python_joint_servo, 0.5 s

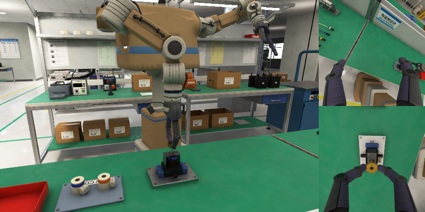R joints 88 11 -125 73 -55 8 -11, 430 -188 130, 0 0 -100, -97 24 0, 23, tips 0 -20 145, 0 19 146. L joints 15 107 8 138 -58 6 -106, 370 372 455, 60 -21 -77, 16 -91 37, 126, tips 0 75 146, 0 -74 147. Torso joints 659. Base. Camera 955 -515 419, -85 46 -25, 47 88 0
right.servo_j([1.535, 0.190, -2.188, 1.267, -0.960, 0.139, -0.192])
right.gripper.move(0.023)
right.move_thumb(0.000, -0.020, 0.145)
right.move_index(0.000, 0.019, 0.146)
left.servo_j([0.259, 1.874, 0.140, 2.409, -1.010, 0.107, -1.853])
left.gripper.move(0.126)
left.move_thumb(0.000, 0.075, 0.146)
left.move_index(0.000, -0.074, 0.147)
torso.move(0.659)
base.move(0.000, 0.000, 0.000)

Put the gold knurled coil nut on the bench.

right.servo_j([1.439, 0.315, -1.977, 1.512, -1.119, -0.102, 0.612])
right.gripper.move(0.008)
right.move_thumb(0.000, -0.004, 0.139)
right.move_index(0.000, -0.004, 0.136)
